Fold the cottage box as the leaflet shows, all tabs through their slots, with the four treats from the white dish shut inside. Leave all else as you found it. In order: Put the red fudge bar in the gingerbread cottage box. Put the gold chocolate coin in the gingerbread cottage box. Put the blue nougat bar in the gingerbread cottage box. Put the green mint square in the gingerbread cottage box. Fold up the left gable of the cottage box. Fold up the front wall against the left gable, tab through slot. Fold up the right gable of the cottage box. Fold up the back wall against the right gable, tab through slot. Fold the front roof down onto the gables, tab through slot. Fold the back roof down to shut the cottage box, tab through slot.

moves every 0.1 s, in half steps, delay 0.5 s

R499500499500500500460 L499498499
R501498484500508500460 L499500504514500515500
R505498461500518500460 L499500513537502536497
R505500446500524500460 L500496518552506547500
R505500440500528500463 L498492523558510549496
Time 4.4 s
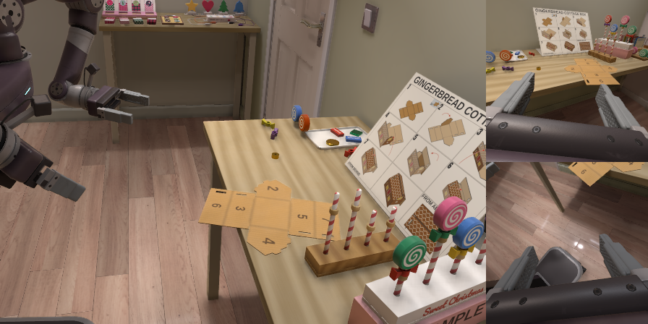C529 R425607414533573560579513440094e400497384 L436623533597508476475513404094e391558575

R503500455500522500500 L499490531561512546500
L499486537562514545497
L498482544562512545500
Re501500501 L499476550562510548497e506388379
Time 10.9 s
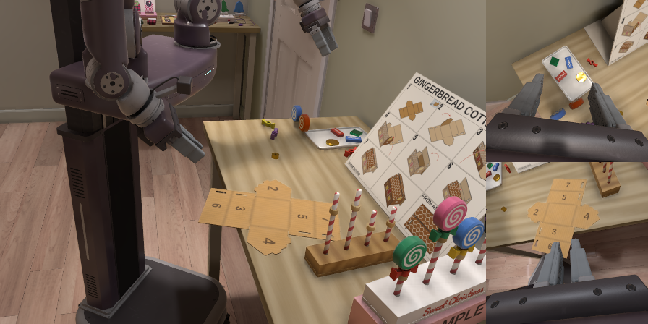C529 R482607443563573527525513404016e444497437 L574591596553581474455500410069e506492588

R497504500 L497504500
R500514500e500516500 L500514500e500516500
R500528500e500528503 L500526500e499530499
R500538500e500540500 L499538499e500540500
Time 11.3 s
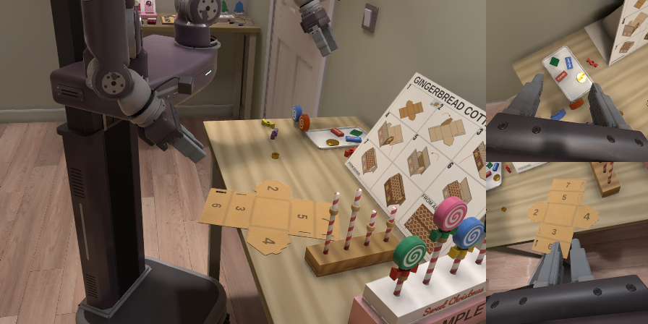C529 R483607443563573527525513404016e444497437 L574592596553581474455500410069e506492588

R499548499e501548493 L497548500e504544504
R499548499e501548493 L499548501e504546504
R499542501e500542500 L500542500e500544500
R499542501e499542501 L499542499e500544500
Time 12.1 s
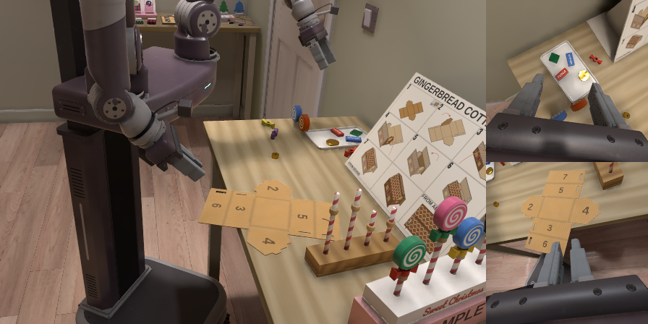C529 R483619443563573527525513404016e444508435 L574603596553581474455500410069e507503588

R499540501e500540503 L497538500e499540499
R500540500e500540503 L499538501e499540499
R499536499e500538503 L500536500e499540499
R497528500e498532509 L499530499e496536496
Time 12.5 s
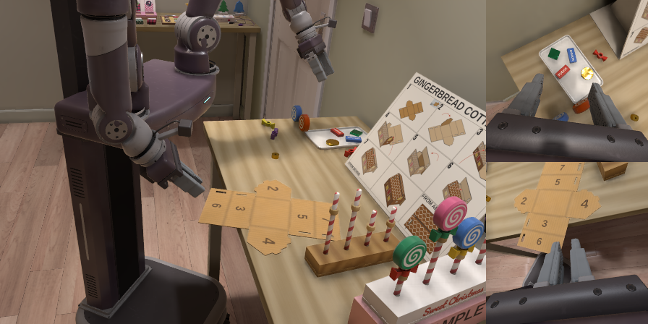C529 R483629443563573527525513404016e444518435 L574613596553581474455500410069e507513588

R499516501e498520509 L497516500e494524497
R500506500e499508504 L499504501
hold
hold
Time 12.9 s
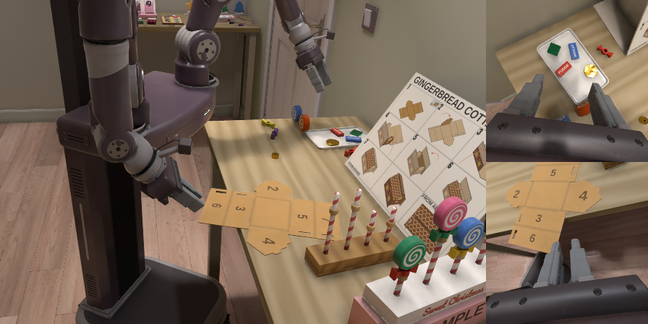C529 R483638443563573527525513404016e444527436 L574622596553581474456500410069e507522588

L518522489500520500491
L537542480500542500481
L546552479501550501500
L544552478501550501490
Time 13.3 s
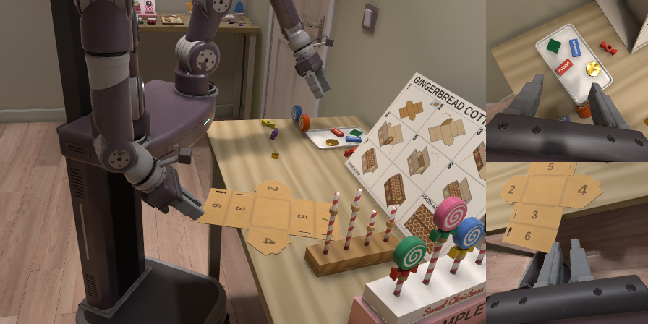C529 R483642443563573527525513404016e444531437 L574626596553581474456500410069e506527588

L543552476500548500500
L537552480500546500496
L527554484500538500500
L516554491500528500500
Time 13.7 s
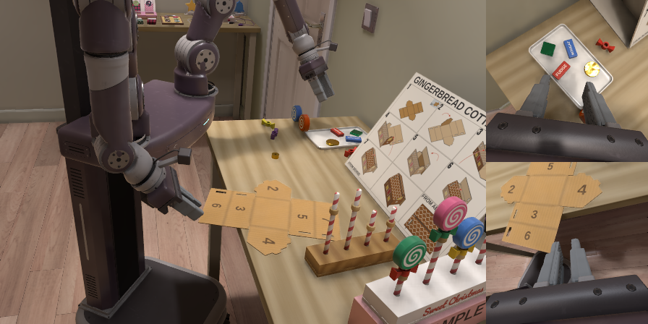C529 R483642443563573527525513404016e444532437 L578631593548581466442500418050e512531591

L507534495500516497500
hold
L497498500
hold
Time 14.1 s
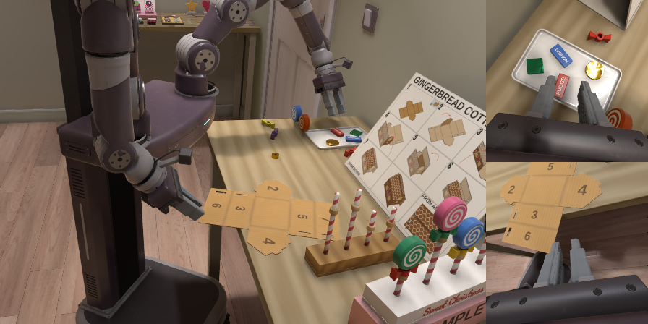C529 R483642443563573527525513404016e444532437 L588642589531582452417499445036e527546595

L499500499
L497512500500496500500
L493524502500494500500
L495524503
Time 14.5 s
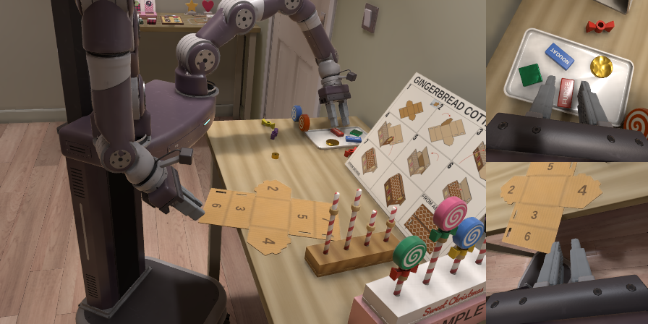C529 R483642443563573527525513404016e444532437 L590650587525582448410500457036e532554596

L496520502
L497518500
L499514499
L499508499
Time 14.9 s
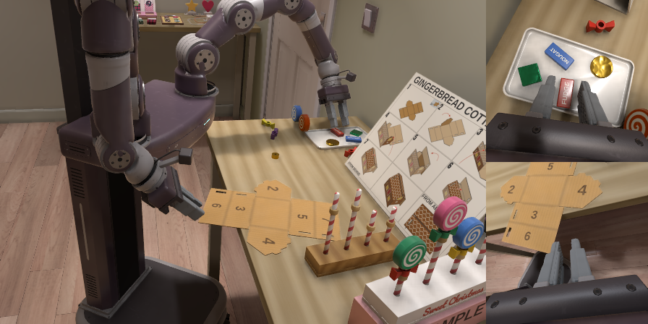C529 R483642443563573527525513404016e444532437 L590651587526582448410500455036e532554597

hold
hold
L499502499
L499498499501500501497
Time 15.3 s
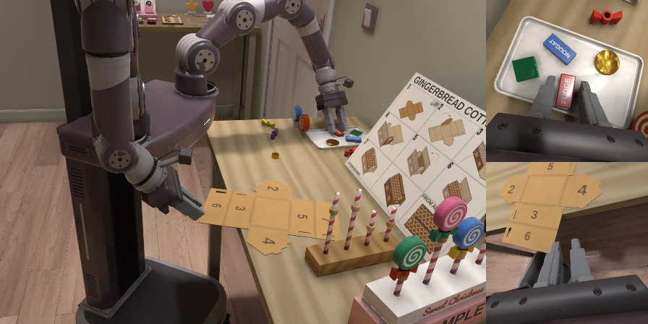C529 R483642443563573527525513404016e444532437 L589657588526582449411500454036e533557597

hold
L499498499500500500497
hold
L499496499500500500497
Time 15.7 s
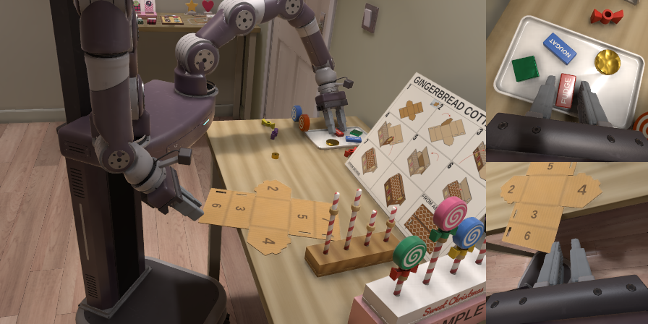C529 R483642443563573527525513404016e444532437 L589657588527582449411500454036e533558598

hold
L497498500500500500497
hold
L497498500500500500497
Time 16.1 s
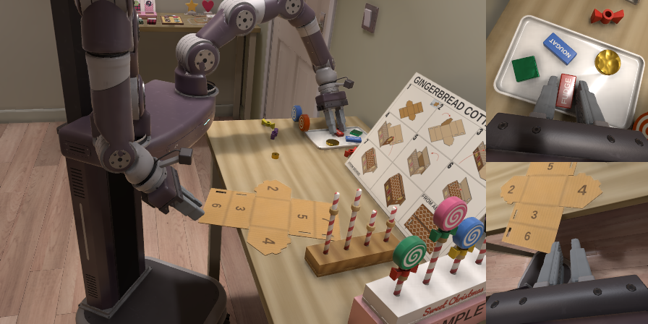C529 R483642443563573527525513404016e444532437 L589657588526582449411500454030e533557597

hold
L500498500
hold
hold
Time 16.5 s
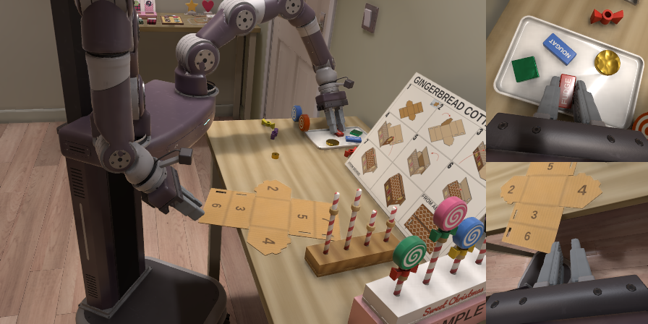C529 R483642443563573527525513404016e444532437 L589656588526582449411500454024e533557597

hold
L497480500
L497460497
L491446489500502500500
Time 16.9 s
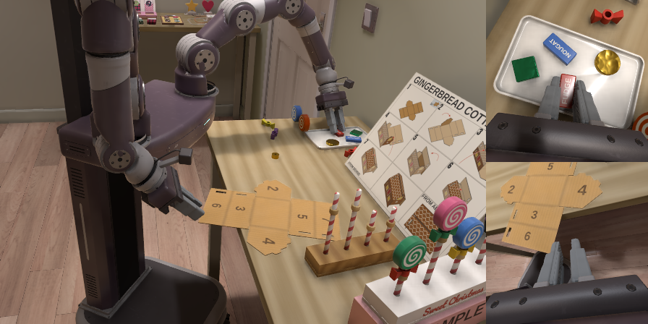C529 R483642443563573527525513404016e444532437 L589656588526582449411500454023e533557597

L482444476500506500500
L464458447500510500500
L450476421500512500500
L441488404500514500500
L435494399497516500500
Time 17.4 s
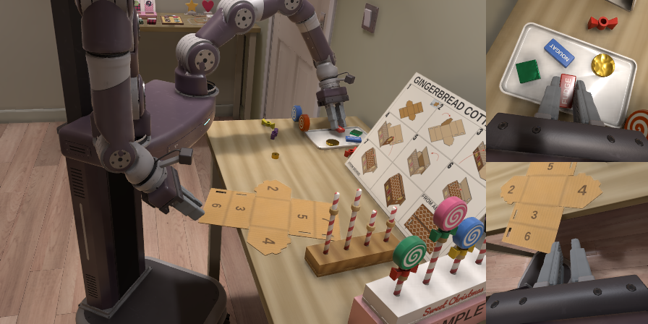C529 R483642443563573527525513404016e444532437 L589651587526582449411500454023e532554596

L433496397497518500500
L433496397499518501500
L433496397499516501500
L433496397500516500500
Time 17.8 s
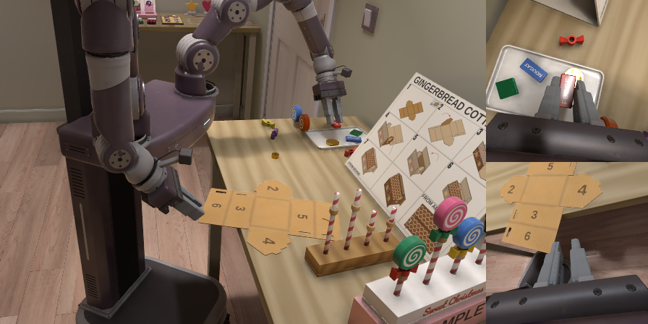C529 R483642443563573527525513404016e444532437 L581644574523582448408500460023e527544590

L433496397500518500500
L435496399499518501500
L435498399497516500500
L435498399497516500500
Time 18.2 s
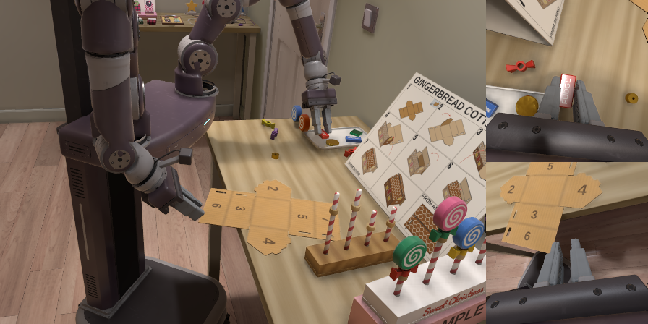C529 R483642443563573527525513404016e444532437 L567643551516582445404500472023e523538578

L435496399499516501500
L435496399500516500500
L434496400499516499500
L435496399497516500500
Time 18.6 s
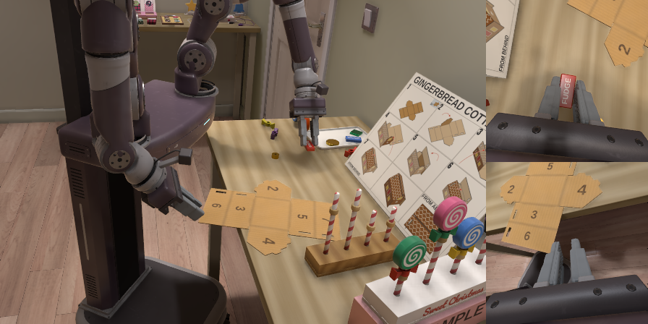C529 R483642443563573527525513404016e444532437 L554643529509582444401500484023e518534565

L435498399497516500500
R499498501 L438498401497516500500e478506440
L444506412499516501500e484512443
L455514427499514501500e489518450
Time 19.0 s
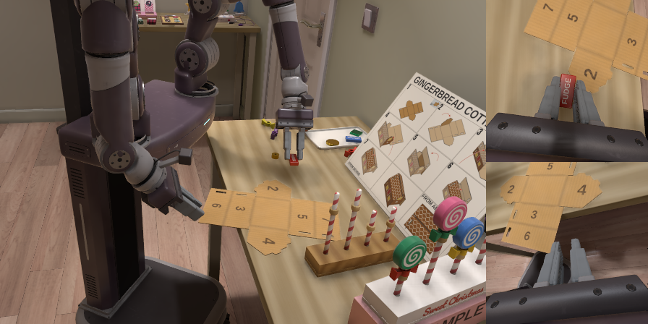C529 R483642443563573527525513404016e444532437 L540642506503583444400500495023e512533552

L472510459e493514472
Le497506492
L499498501
hold
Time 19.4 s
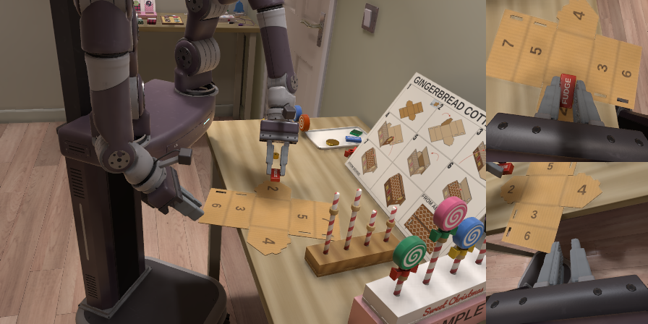C529 R483642443563573527525513404016e444531437 L526642484496582443400500507023e505533539

hold
hold
hold
hold
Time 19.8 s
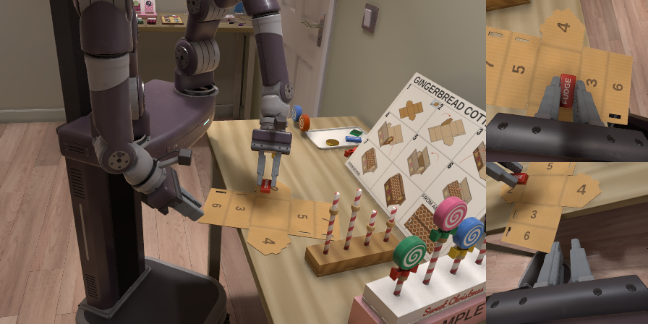C529 R483642443563573527525513404016e444532437 L521644477493582443401499512023e504535532

L500500503
hold
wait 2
L494528500
L489556498
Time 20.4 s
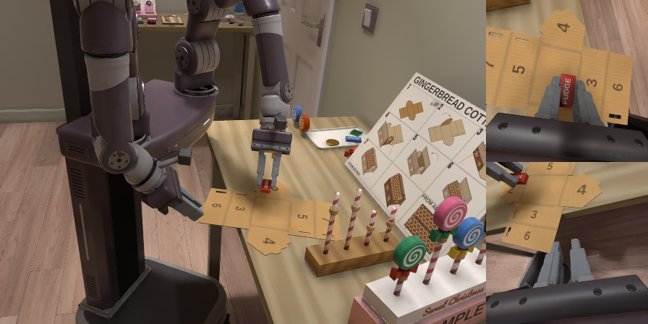C529 R483642443563573527525514404016e444532437 L521644476493582443401499512023e504536532

L490554499
L496536502
L497518503499502499500
L499508504499502499508
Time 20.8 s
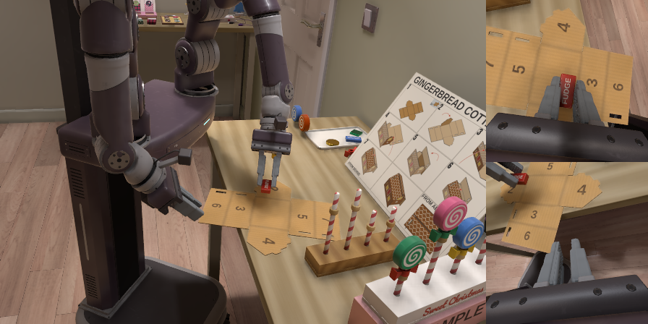C529 R483642443563573527525513404016e444532437 L522645476493582443401500512023e504536532

L500502503500500500500
hold
hold
hold
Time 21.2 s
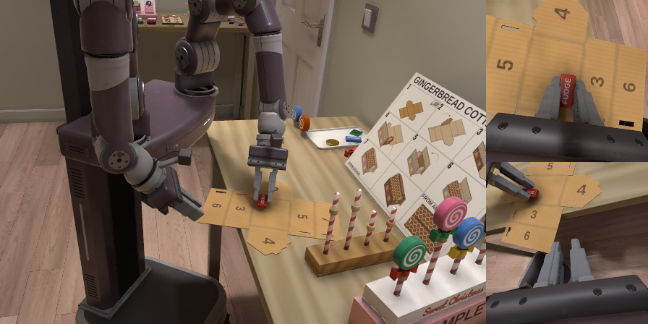C529 R483642443563573527525514404016e444532437 L520656476493582443401499512023e506544528

hold
L499480501
L503460505
L516452525501498499500
L531458546501498499519
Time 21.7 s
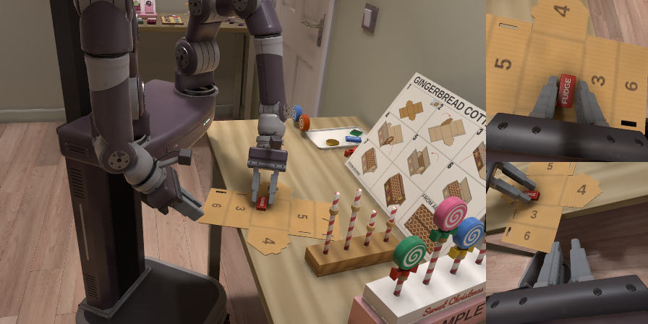C529 R483642443563573527525514404016e444532437 L520656476493582443401500512031e507545528

L549472571501496501500
L563488591501496501500
L569496602503496500500
L571498607503494500500
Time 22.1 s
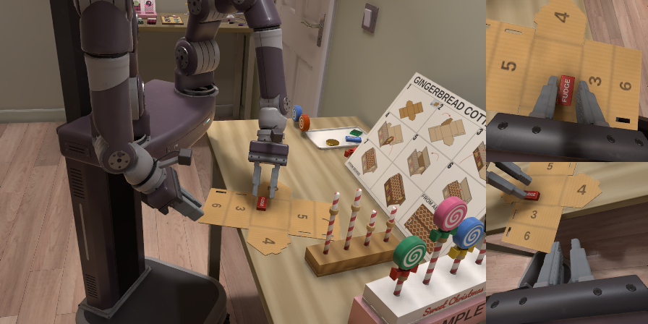C529 R483642443563573527525514404016e444532437 L521651477493582443401500512031e506542530

L571498607504494501500
L572500605506496500500
L572500605504496498500
L572500605504494498500
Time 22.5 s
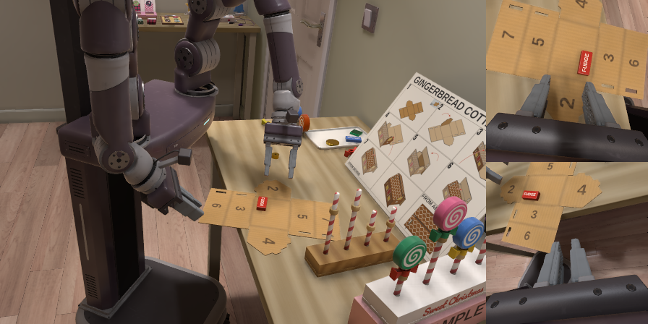C529 R483642443563573527525514404016e444532437 L532646493494583444400500510050e510536540

L571500607504494501500
L571500607504494501500
L572500605504494498500
L572500605504494498500
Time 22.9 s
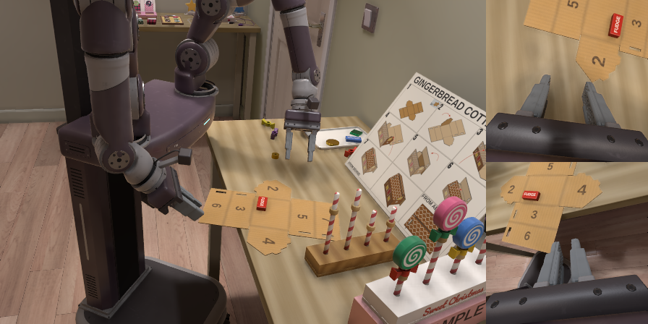C529 R483642443563573527525514404016e444532437 L548646516496584446400500506050e518536554

L571500604504494498500
L566504600504496498500
L553518579504496498500
L537532557503496500500
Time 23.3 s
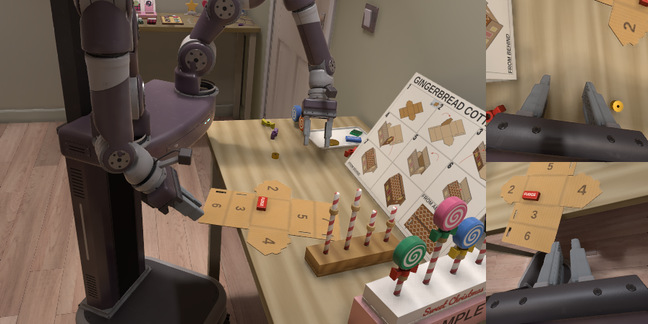C529 R483642443563573527525513404016e444532437 L563645539498585447400499502050e525538567

L520524531
hold
hold
hold
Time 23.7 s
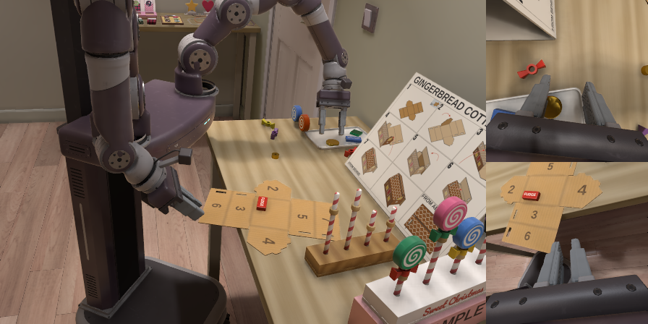C529 R483642443563573527525513404016e444532437 L578646561501586449400500498050e531545579

hold
L499514501
L497528503
L496530502
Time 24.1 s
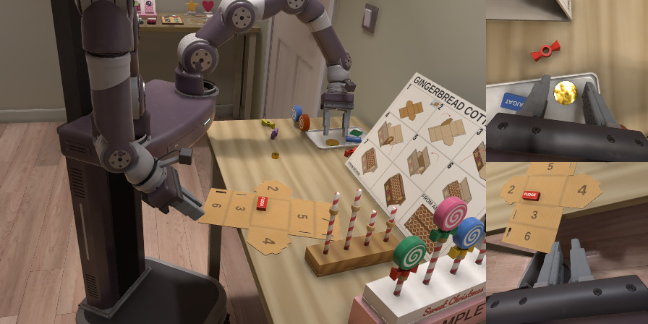C529 R483642443563573527525513404016e444532437 L582650567501586450400500497050e535551584

L497522500
L497512500
hold
hold
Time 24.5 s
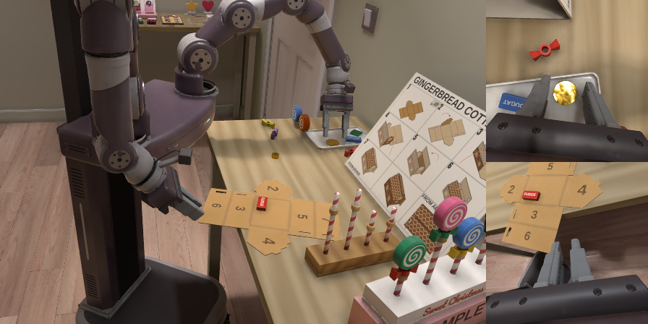C529 R483642443563573527525513404016e444532437 L582652567501586450400500497050e535552584

L499498501501500499497
hold
L499496499500500500497
hold
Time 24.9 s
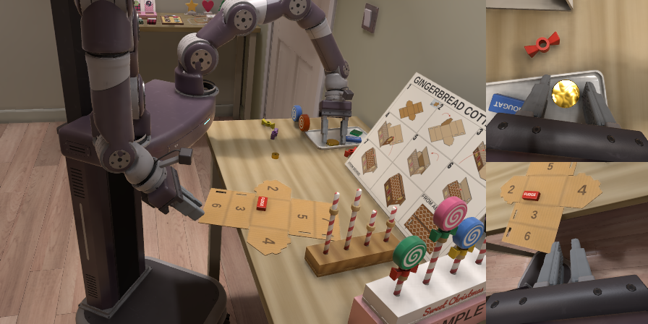C529 R483642443563573527525513404016e444532437 L581657567501586450400500497050e537555584

L497498500500500500497
hold
hold
hold
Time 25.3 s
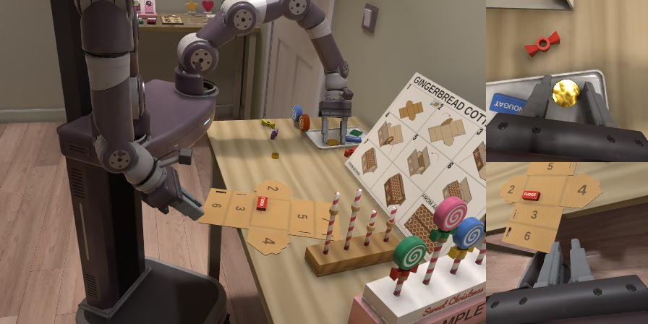C529 R483642443563573527525513404016e444532437 L581657567502587450400500497044e537555584

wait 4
L497480500
L497460497
L491446486500502500500
L481444473500504500500
L464458444500508500500
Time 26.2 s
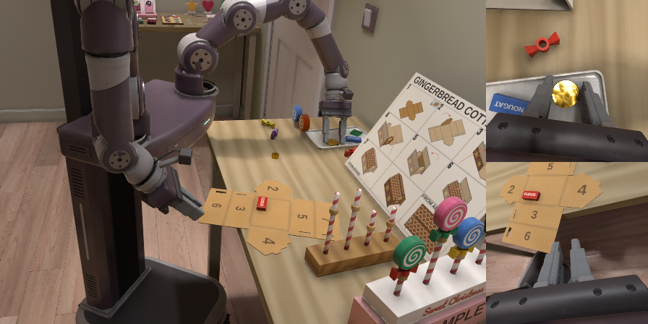C529 R483642443563573527525513404016e444532437 L581657567501587450400500497041e537555584

L450478418500510500500
L442492403499512501500
L438496396499512501500
L435498396499512501500
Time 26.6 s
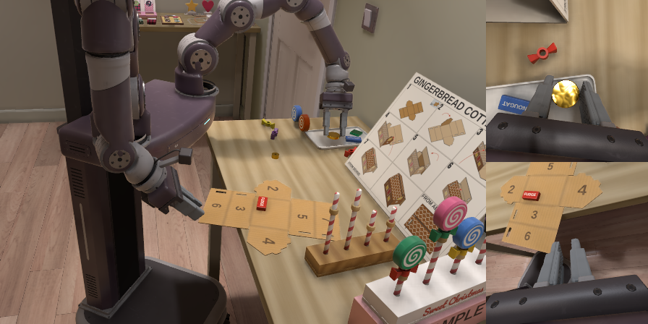C529 R483642443563573527525513404016e444532437 L580648565501587450400500498041e534550583

L433498395497512500500
L435498396497512500500
L435498396500514500500
L436498394500512500500
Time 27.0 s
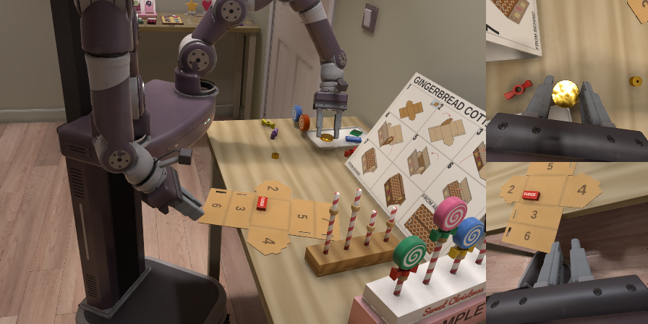C529 R483642443563573527525513404016e444532437 L570644546497587450400500505041e529541573

L436500394499512501500
L438498396497512500500
L436498397497512500500
L435500396497512500500
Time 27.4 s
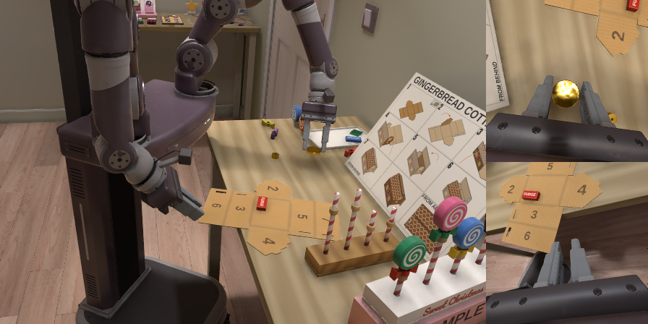C529 R483642443563573527525513404016e444532437 L556644523493587451401500514041e523537560

L435500396499512501500
L438500396499512501500
L439500397497512500500
L441504404497512500500
